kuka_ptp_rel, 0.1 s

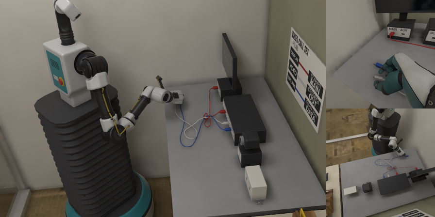R joints -9 19 124 23 -56 53, 449 -229 32, 31 60 -74, 88 -47 -1, 12, tips 15 28 124, 15 66 125, 6 44 74, -10 40 66, -22 39 60. Torso joints 319. Base. Camera -685 -1566 1192, 50 65 -57, 74 -66 -10

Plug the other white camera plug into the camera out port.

PTP_REL {A1 0.26, A2 -0.32, A3 -1.02, A4 0.29, A5 0.68, A6 -1.03}
GRIP(11.4)
